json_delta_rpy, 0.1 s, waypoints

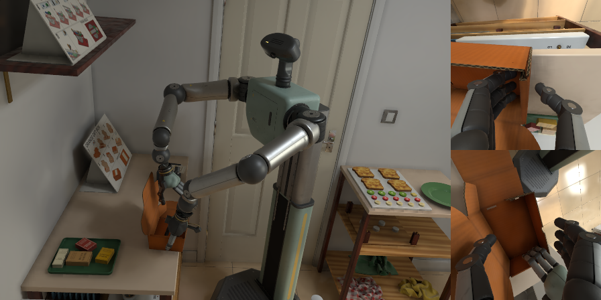R 498 -57 992, -24 15 -96, -69 67 28, 103, tips 0 -62 145, 23 56 147, 0 58 147, -23 59 147. L 574 77 893, 21 -24 -95, 55 83 -9, 31, tips 0 25 145, 23 -24 146, 0 -24 146, -23 -24 147. Base. Camera 1047 1286 1972, -45 -78 -44, -88 46 8

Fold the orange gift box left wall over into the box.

{"right": {"position": {"x": -17.7, "y": -48.6, "z": -5.5}, "rotation": {"roll": -3.7, "pitch": -0.3, "yaw": -22.5}, "grip": 0.65, "thumb": {"thumb_x": 0.0, "thumb_y": 9.2, "thumb_z": 0.1}, "index": {"index_x": 0.0, "index_y": -12.0, "index_z": 0.0}, "middle": {"middle_x": 0.0, "middle_y": -14.2, "middle_z": 0.0}, "ring": {"ring_x": 0.0, "ring_y": -14.5, "ring_z": 0.0}}, "left": {"position": {"x": 3.9, "y": 2.0, "z": 34.5}, "rotation": {"roll": 12.9, "pitch": 7.9, "yaw": 4.0}, "grip": 0.26, "thumb": {"thumb_x": 0.0, "thumb_y": 1.4, "thumb_z": -0.1}, "index": {"index_x": 0.0, "index_y": -1.1, "index_z": 0.0}, "middle": {"middle_x": 0.0, "middle_y": -1.0, "middle_z": 0.0}, "ring": {"ring_x": 0.0, "ring_y": -1.0, "ring_z": 0.0}}, "base": {"forward": 0.5, "left": 0.2, "turn_left": 0.0}}
